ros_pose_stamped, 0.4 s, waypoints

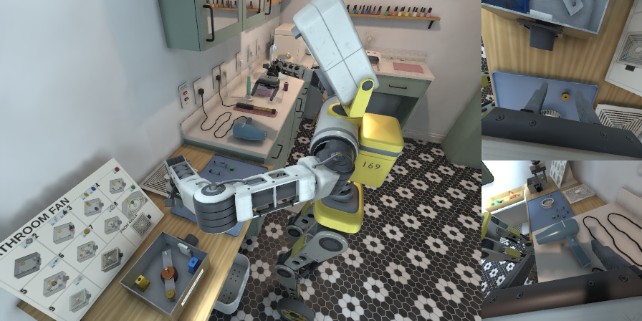R 442 -464 241, 14 81 -57, 98 -17 0, 110. L 482 278 103, 0 -1 -100, 100 -8 1, 52. Base. Camera 101 685 773, 29 -71 -64, -93 -38 0
right_pose: {position: {x: 0.4417, y: -0.4642, z: 0.2406}, orientation: {x: -0.680, y: -0.570, z: -0.353, w: 0.296}}
right_gripper: {position: 0.1100}
left_pose: {position: {x: 0.4821, y: 0.2777, z: 0.1031}, orientation: {x: 0.734, y: 0.679, z: 0.000, w: 0.003}}
left_gripper: {position: 0.0523}
base: {forward: 0.0000, left: 0.0000, turn_left: 0.000}

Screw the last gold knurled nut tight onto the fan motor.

right_pose: {position: {x: 0.4423, y: -0.4644, z: 0.2404}, orientation: {x: -0.679, y: -0.569, z: -0.354, w: 0.299}}
left_pose: {position: {x: 0.5006, y: 0.2263, z: 0.0800}, orientation: {x: 0.630, y: 0.777, z: 0.000, w: 0.002}}
